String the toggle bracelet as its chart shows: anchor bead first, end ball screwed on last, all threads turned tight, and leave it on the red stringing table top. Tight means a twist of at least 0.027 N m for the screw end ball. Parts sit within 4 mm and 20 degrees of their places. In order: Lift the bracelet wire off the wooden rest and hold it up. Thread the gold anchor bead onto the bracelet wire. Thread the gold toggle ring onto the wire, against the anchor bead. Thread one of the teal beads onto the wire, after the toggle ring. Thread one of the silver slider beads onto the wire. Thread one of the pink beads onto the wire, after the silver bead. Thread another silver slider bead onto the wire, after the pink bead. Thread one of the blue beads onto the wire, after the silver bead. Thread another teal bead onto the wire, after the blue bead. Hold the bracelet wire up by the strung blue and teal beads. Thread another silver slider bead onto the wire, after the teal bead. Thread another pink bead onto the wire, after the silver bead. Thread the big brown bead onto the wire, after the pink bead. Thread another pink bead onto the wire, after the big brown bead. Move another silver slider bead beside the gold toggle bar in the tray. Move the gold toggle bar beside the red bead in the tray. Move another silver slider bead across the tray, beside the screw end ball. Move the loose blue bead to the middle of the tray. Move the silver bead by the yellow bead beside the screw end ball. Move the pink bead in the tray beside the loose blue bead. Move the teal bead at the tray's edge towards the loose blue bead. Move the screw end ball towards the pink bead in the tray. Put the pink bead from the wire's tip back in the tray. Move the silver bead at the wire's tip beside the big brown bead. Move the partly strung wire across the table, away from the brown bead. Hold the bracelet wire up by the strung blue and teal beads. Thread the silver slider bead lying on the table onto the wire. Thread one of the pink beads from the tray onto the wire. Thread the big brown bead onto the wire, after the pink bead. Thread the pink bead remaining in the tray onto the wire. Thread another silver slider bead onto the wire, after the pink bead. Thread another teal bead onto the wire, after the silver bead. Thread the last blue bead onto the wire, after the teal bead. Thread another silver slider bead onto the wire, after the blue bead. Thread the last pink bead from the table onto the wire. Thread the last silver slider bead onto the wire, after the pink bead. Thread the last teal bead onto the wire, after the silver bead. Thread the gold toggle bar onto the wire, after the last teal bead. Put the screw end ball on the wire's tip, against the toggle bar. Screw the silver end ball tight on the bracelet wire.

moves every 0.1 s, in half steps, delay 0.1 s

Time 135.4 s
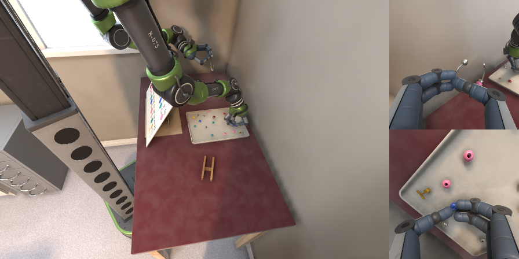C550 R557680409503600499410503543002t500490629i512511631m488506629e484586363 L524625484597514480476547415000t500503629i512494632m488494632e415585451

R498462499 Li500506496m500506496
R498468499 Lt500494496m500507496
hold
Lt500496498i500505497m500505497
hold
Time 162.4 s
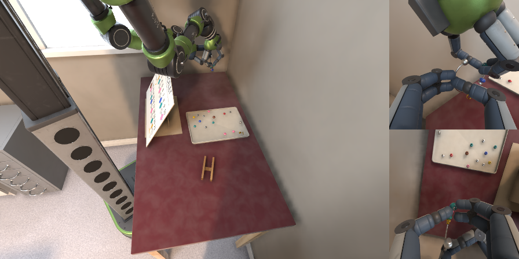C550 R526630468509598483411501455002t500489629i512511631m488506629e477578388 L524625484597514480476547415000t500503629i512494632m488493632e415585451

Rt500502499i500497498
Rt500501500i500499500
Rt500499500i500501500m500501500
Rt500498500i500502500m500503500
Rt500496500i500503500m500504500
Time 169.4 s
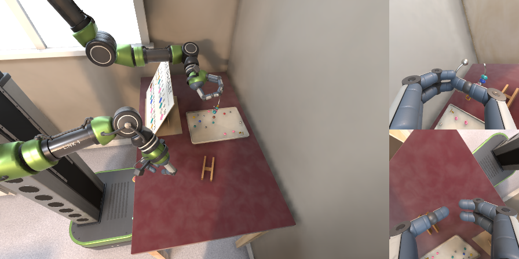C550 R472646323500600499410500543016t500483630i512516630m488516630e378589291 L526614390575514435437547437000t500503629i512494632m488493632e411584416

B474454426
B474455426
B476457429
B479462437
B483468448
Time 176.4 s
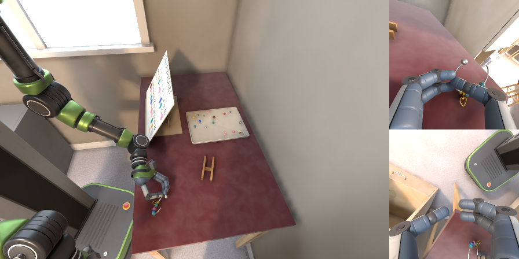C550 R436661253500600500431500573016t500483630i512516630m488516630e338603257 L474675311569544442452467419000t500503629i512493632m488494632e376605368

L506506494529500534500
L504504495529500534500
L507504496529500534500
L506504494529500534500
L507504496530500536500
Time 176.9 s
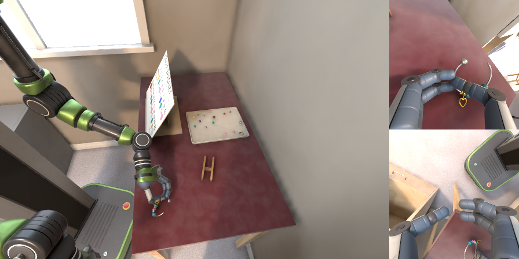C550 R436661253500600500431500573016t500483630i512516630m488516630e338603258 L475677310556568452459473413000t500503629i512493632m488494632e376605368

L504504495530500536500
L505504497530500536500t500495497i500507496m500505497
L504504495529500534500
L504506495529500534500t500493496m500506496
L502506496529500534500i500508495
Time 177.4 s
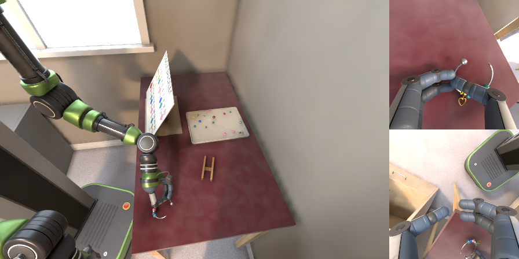C550 R436661253500600500431500573016t500483630i512516630m488516630e338603257 L476679309538587467464482409000t500503629i512493632m488494632e383605367

L503508498532500535500
L503506498532500535500t500492495i500509495m500507496
L503508498532500535500
L501508497529500534500t500491494i500510494m500508495
L502508499528500532500
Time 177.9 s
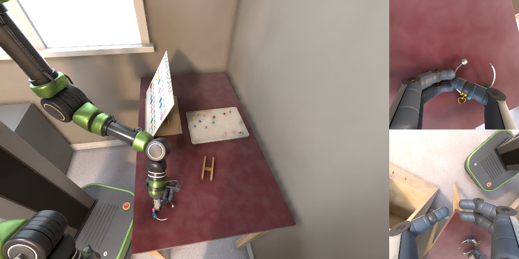C550 R436661253500600500431500573016t500483630i512516630m488516630e338603257 L476681309517598486467492406000t500503629i512493632m488494632e394604363

L502504499520500523500
L500502500513500513500t500493495i500508495m500507496
Lt500495497i500506496m500505497
Lt500497498i500505497m500504497
hold
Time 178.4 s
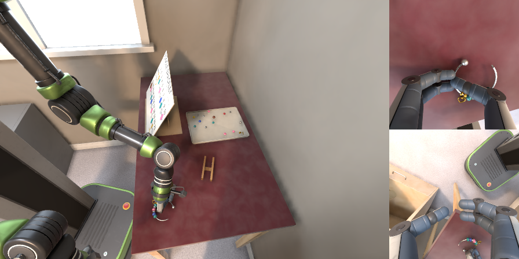C550 R436661253500600500431500573016t500483630i512516630m488516630e338603257 L477682309504600497467499405000t500503629i512493632m488494632e403602358

hold
hold
hold
L500500500503500505500
L500500500507500508500
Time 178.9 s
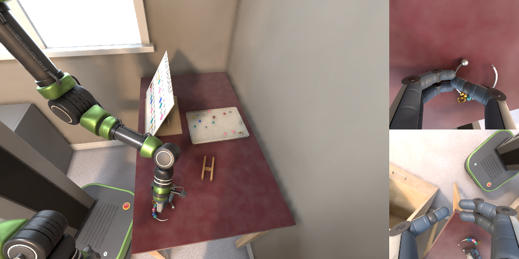C550 R436661253500600500431500573016t500483630i512516630m488516630e338603257 L476682309504600497467499405000t500503629i512493632m488494632e403602358

L500500500507500508500
hold
hold
hold
hold
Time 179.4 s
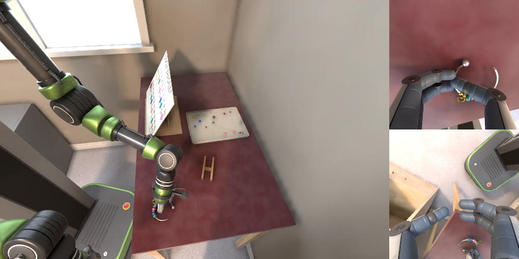C550 R436661253500600500431500573016t500483630i512516630m488516630e338603257 L477682309501600500467500405000t500503629i512494631m488494631e406601357

hold
Lt500501499i500501498m500500498
Lt500508500i500495499m500494499
Lt500514501i500490499m500490499
Lt500514501
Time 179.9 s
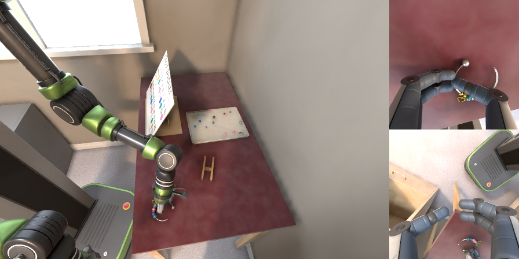C550 R436661253500600500431500573016t500483630i512516630m488516630e338603257 L477682309500600500467500405000t500507628i512492630m488492630e406601357

Lt500508501
hold
hold
hold
L498496501
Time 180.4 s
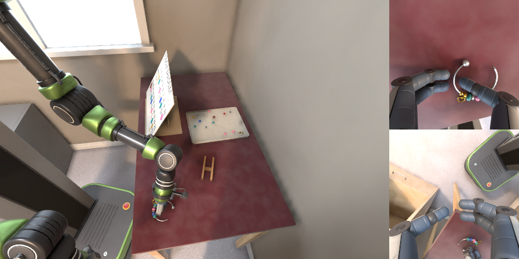C550 R436661253500600500431500573016t500483630i512516630m488516630e338603257 L477682309500600500467500405016t500517630i512484630m488485630e406601357

L498490501
L497480499
L497472499502504499500
L497474499504516491500
L495480499508534482500
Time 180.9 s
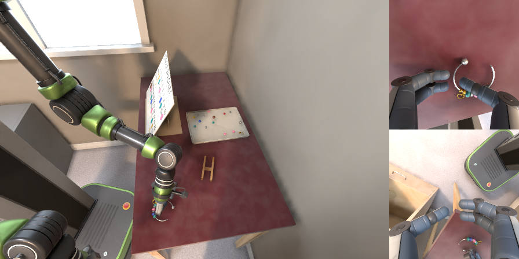C550 R436661253500600500431500573016t500483630i512516630m488516630e338603257 L476680309501600501467501406016t500517630i512484630m488485630e405601357

L494486497512550472500
L493488495515562466500
L491490493516568465500
L490492492516570465500
L491492489516572468500
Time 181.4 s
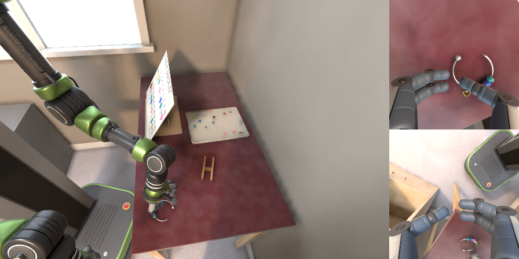C550 R436661253500600500431500573016t500483630i512516630m488516630e338603257 L476677308521598505438517423016t500517630i512484630m488485630e400602358

L490494487515574470500
L490494487516576472500
L491494484515576475500
L491494484516576476500
L491496484516576479500
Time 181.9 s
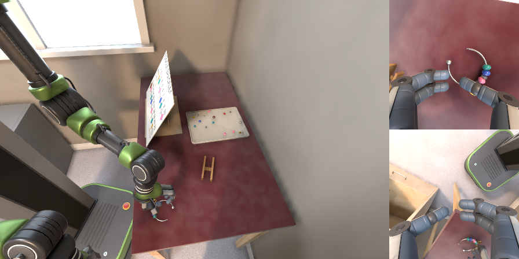C550 R436661253500600500431500573016t500483630i512516630m488516630e338603257 L475676306540591499415537463016t500517630i512484630m488485630e396603358

L490496483517578481500
L490496483519578484500
L489496481520578486500
L491496480519578489500
L491496480520578491500
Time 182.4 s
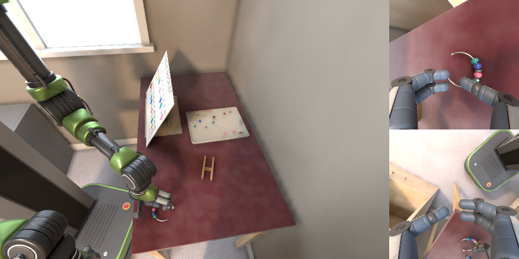C550 R436661253500600500431500573016t500483630i512516630m488516630e338603257 L474675302547587486414549513016t500517630i512484630m488485630e394603358

L491496480519578493500
L493496481523578496500
L493496481522578498500
L493498481525578499500
L492498482525578504500
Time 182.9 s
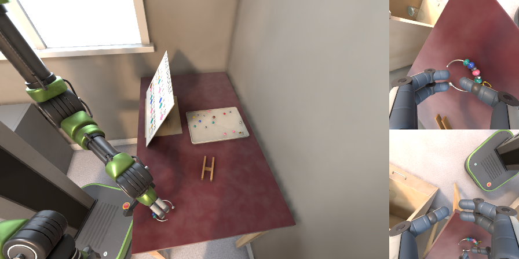C550 R436661253500600500431500573016t500483630i512516630m488516630e338603257 L472675298540588475435547560016t500517630i512484630m488485630e395603355

L493498481528578504500
L493498481529576506500
L494500482530576508500
L495500484531574510500
L498500485533574513500
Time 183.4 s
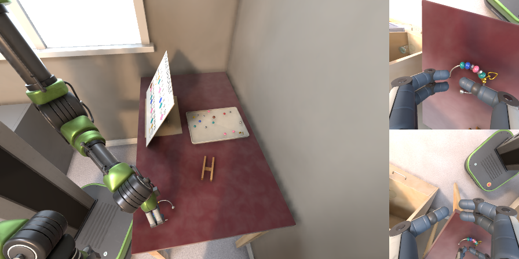C550 R436661253500600500431500573016t500483630i512516630m488516630e338603257 L471675294524594475473531591016t500517630i512484630m488485630e399601350

L497502488534572515500
L497502488537570515500
L498504489538568517500
L498502492534558515500
L500502496526546513500
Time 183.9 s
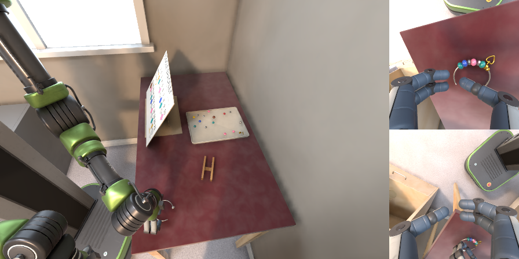C550 R436661253500600500431500573016t500483630i512516630m488516630e338603257 L470676292506599491517508598016t500517630i512484630m488484630e406597341

L499500498517528509500
L498500501
hold
hold
hold
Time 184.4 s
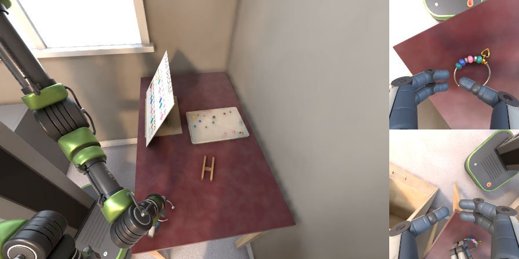C550 R436661253500600500431500573016t500483630i512516630m488516630e338603257 L470676291500600500532500595016t500517630i512484630m488484630e409595336

L501512502501502497500
L501522502501506497500
L501530502
L499530503500504500500
L499526503
L498518501
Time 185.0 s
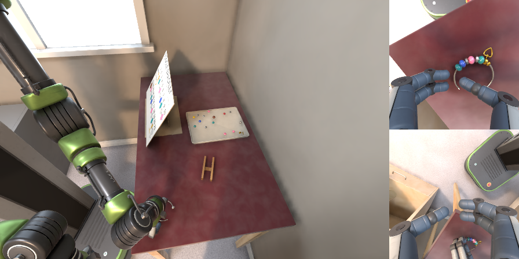C550 R436661253500600500431500573016t500483630i512516630m488516630e338603257 L471680291501600501535499594016t500517630i512484630m488484630e410594335

L498510501
hold
hold
Lt500496500i500504500m500504500
Lt500495500i500505500m500505500
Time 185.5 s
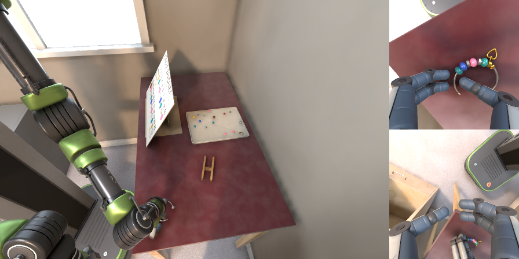C550 R436661253500600500431500573016t500483630i512516630m488516630e338603257 L471683291500600500535499594016t500517630i512484630m488485630e411593334

Lt500495500
Lt500495500i500505500m500505500
Lt500495500i500505500m500505500
Lt500495500i500505500m500505500
Lt500495500i500505500m500505500
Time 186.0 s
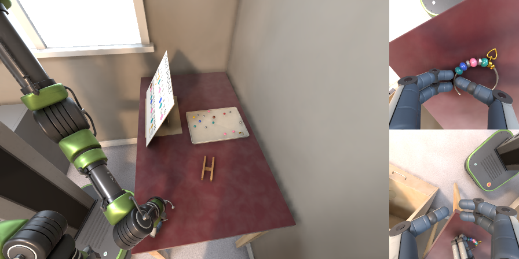C550 R436661253500600500431500573016t500483630i512516630m488516630e338603257 L471683291500600500535499594001t500509630i512491630m488492630e411593334

Lt500498499i500501500m500501500
Lt500497497i500502498m500502498
hold
Lt500496498i500504498m500504498
hold
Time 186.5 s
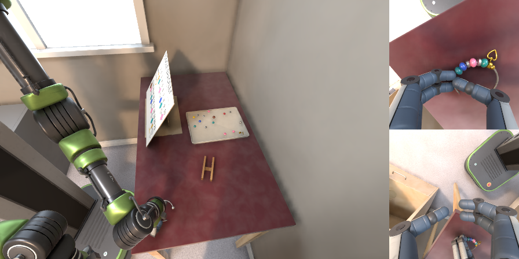C550 R436661253500600500431500573016t500483630i512516630m488516630e338603257 L471683291500600500535499594000t500506628i512494630m488494630e411593334

Lm500505498
Lt500497499i500504498
Lt500496498
hold
Li500505498m500505497
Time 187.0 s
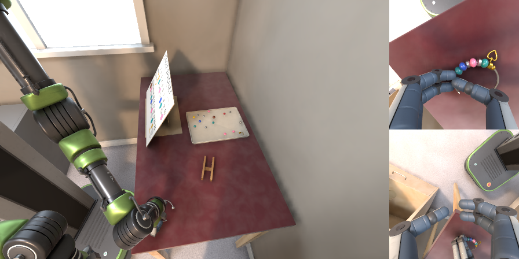C550 R436661253500600500431500573016t500483630i512516630m488516630e338603257 L471683291500600500535499594000t500505628i512494630m488494631e411593334

Lt500495497i500505497
hold
Lt500494496i500505497m500506496
Lt500496498i500504498m500505497
Lt500499500i500502500m500503499
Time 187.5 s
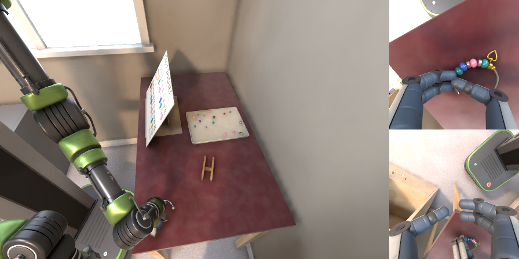C550 R436661253500600500431500573016t500483630i512516630m488516630e338603257 L471683291500600500535499594000t500504628i512495630m488495631e411593334

hold
L499496503494500501500
L499492503487500505500
L500482504473500509500
L501474506462500515500
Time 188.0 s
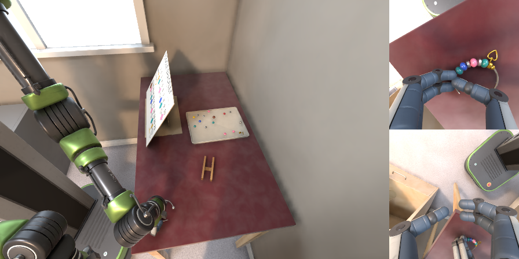C550 R436661253500600500431500573016t500483630i512516630m488516630e338603257 L471682291499600497535503594000t500505628i512495631m488495631e410594335

L501470509455500517500t500497499i500503498m500503498
L502466511453500518500
L503466512450500518500t500496498m500504498
L504466514450500518500
L506468518448500519500t500495497i500505497m500505497
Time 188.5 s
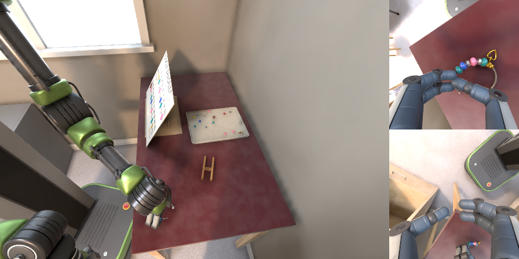C550 R436661253500600500431500573016t500483630i512516630m488516630e338603257 L471677292488594469533534588000t500504628i512495631m488495631e406599346

L507470519449500520500
L508470521449500520500t500494496m500506496
L508472521449500520500t500496498i500504498m500504498
L507472524449500520500t500498499i500503498m500503498
L508472525451500519500
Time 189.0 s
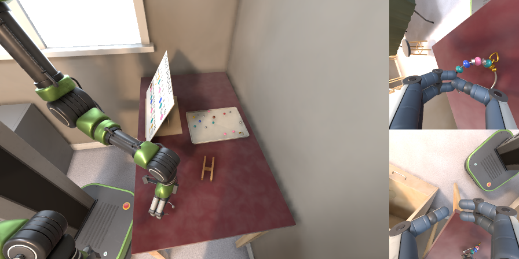C550 R436661253500600500431500573016t500483630i512516630m488516630e338603257 L472671295476576440526565572000t500504628i512495631m488495631e405601354

L509474527451500519500
L510476529451500519500
L510478529449500520500
L513476530453498523500
L516472528462492529500
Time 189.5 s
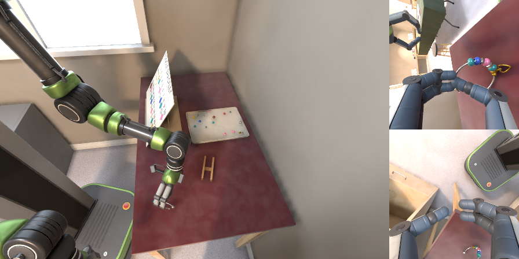C550 R436661253500600500431500573016t500483630i512516630m488516630e338603257 L474666299468549419516587547000t500504629i512495631m488495631e408600359

L519466524471488538500t500496498m500504498
L520462518483484542500
L520464514492484546500t500495497i500504497m500505497
L519470509501484548500t500497499i500503498m500504498
L518476508508484549500
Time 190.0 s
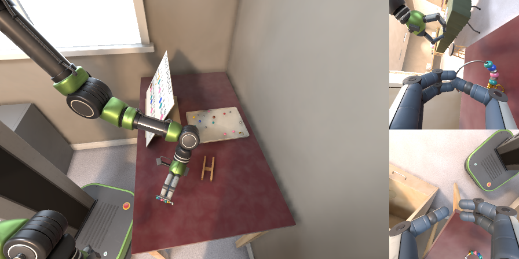C550 R436661253500600500431500573016t500483630i512516630m488516630e338603257 L477659303466527410489594533000t500504629i512495631m488495631e417597361

L517484506511484549500
L517488506515482549500
L517492506515482549500t500496498i500504497
L516494507514484543500
L510496508506490518500t500495497i500505497m500505497
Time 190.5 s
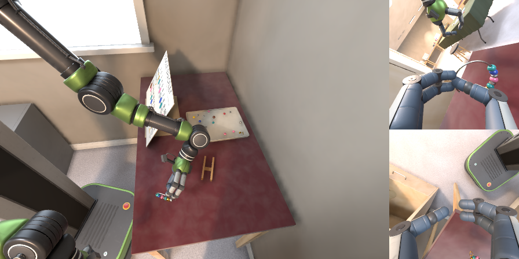C550 R436661253500600500431500573016t500483630i512516630m488516630e338603257 L481657304469523408456582536000t500504629i512495631m488495632e429591360

L501496509498496489500
L492496510492502467500
L486502504494506457500t500497499i500503498m500504498
L479522484508508463500
L476542463527508470500
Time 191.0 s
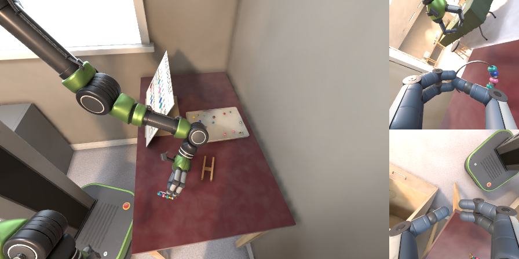C550 R436661253500600500431500573016t500483630i512516630m488516630e338603257 L481657305472525407463586535000t500504629i512495631m488495632e426593362

L476550451541506478500
L479546452547504482500t500496497i500504497m500505497
L483534459550504482500t500497498m500504497
L485526467550504482500
L487520473549506481500t500496497i500505497m500505497
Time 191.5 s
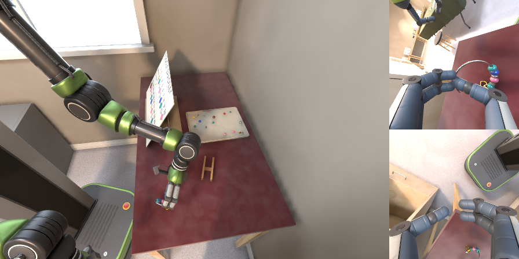C550 R436661253500600500431500573016t500483630i512516630m488516630e338603257 L478666298473552419477578558000t500504629i512495631m488495632e418596357

L486520476549506481500
L487520478549506481500t500495497
L487522478551506480500t500496498i500504497m500504497
L488524479551506480500
L489526481551506480500
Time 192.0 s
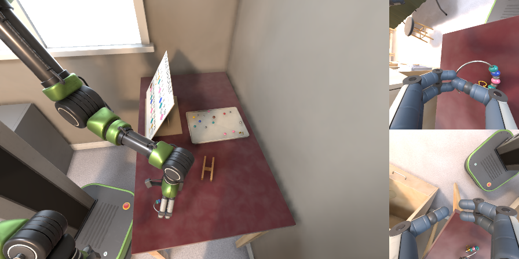C550 R436661253500600500431500573016t500483630i512516630m488516630e338603257 L476671294479578441488557581000t500504629i512495631m488495631e415597351

L490526483551506480500
L489528485549504481500
L490528487548504479500
L489528490546504480500
L493518492533504485500
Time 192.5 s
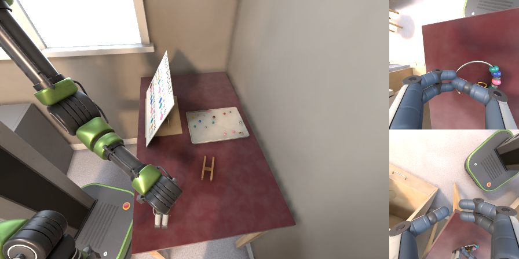C550 R436661253500600500431500573016t500483630i512516630m488516630e338603257 L474677291489595470497529596000t500504629i512495631m488495631e415595342

hold
hold
hold
hold
hold
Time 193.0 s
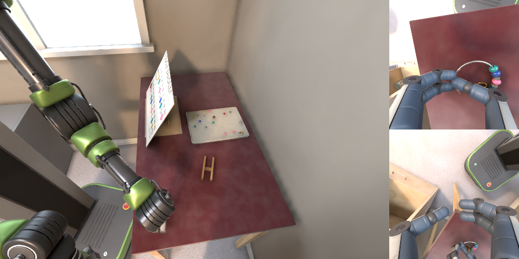C550 R436661253500600500431500573016t500483630i512516630m488516630e338603257 L474679291493598482499518598000t500504629i512495631m488495631e416593337

hold
L497510499514502492500
L495518499527504487500
L495522499532504483500
L496518498529502486500
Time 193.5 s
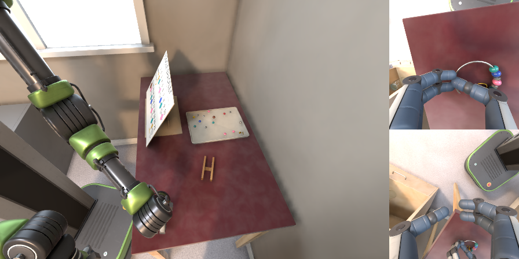C550 R436661253500600500431500573016t500483630i512516630m488516630e338603257 L473680291497599489501511599000t500504629i512495631m488495631e416592335

L497512499518502492500
hold
hold
L498498504502500499500
hold
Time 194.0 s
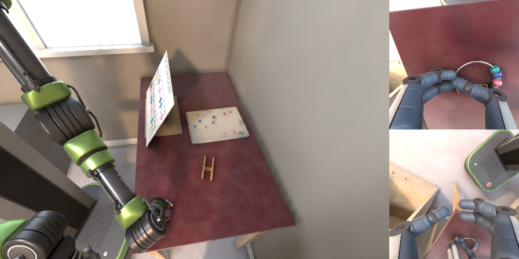C550 R436661253500600500431500573016t500483630i512516630m488516630e338603257 L473683291501600499502501600000t500504629i512495631m488495631e418588329

L498498501
hold
hold
hold
hold
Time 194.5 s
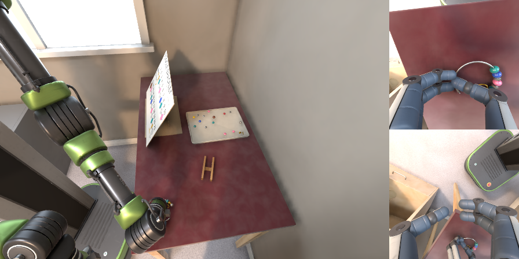C550 R436661253500600500431500573016t500483630i512516630m488516630e338603257 L473683291502600500502500600000t500504629i512495631m488495631e418588328

hold
Lt500498499i500503498m500504498
Lt500502500i500499499m500499499
Lt500509500i500493499m500493499
Lt500513500i500489499m500489499
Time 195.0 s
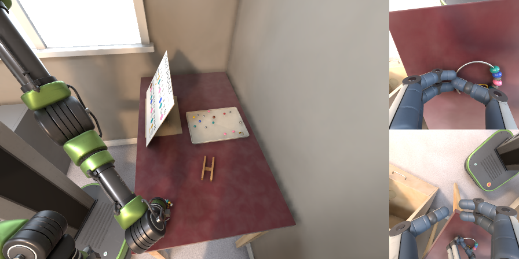C550 R436661253500600500431500573016t500483630i512516630m488516630e338603257 L473683291502600500502500600000t500505629i512495631m488494631e418588328

Lt500511501
hold
hold
hold
hold
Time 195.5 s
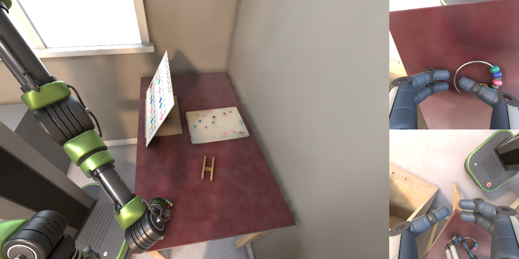C550 R436661253500600500431500573016t500483630i512516630m488516630e338603257 L473683291502600500502500600016t500517630i512484630m488484630e418588328

L498494501
L498488501
L498478501
L498472504498496497500t500504500i500496500m500497500
L496474505490484487500
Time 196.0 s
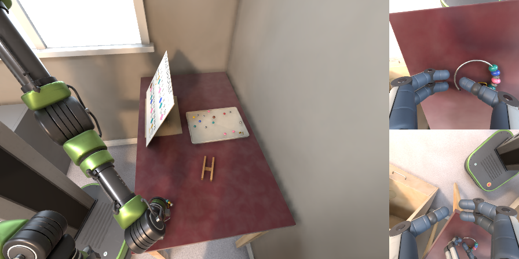C550 R436661253500600500431500573016t500483630i512516630m488516630e338603257 L473681290502600500502500600016t500517630i512484630m488484630e418588329

L494480506484468477500t500503500m500497500
L492488507476454468500
L493490509471444462500
L492492510468438461500
L491492512468434461500
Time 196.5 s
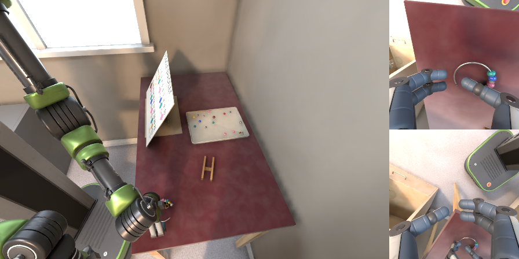C550 R436661253500600500431500573016t500483630i512516630m488516630e338603257 L473678291520598490479514597023t500521630i512480630m488481631e409595338

L491494512467432464500
L492494514468432465500
L490496515468432470500
L490494515469430472500
L490496515468428473500
